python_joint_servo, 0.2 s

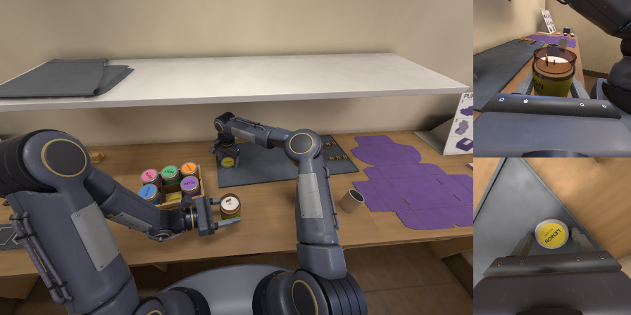R joints -1 66 39 58 -56 80 -99, 604 -42 23, 0 0 -100, 64 77 0, 79. L joints -10 37 -9 140 100 67 2, 318 -36 104, 15 -98 -14, -99 -16 0, 66. Torso joints 421. Base. Head -8 46. Camera 53 -10 635, 68 -9 -73, -13 -99 0
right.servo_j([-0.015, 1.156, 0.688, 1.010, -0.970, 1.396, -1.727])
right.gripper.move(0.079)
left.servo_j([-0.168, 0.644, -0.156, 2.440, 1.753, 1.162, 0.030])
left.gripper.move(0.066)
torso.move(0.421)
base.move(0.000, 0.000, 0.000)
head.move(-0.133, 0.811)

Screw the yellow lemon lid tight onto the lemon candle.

right.servo_j([-0.016, 1.157, 0.688, 1.008, -0.969, 1.398, -1.727])
right.gripper.move(0.039)
left.servo_j([-0.168, 0.643, -0.156, 2.440, 1.752, 1.163, 0.030])
left.gripper.move(0.056)
head.move(-0.131, 0.811)
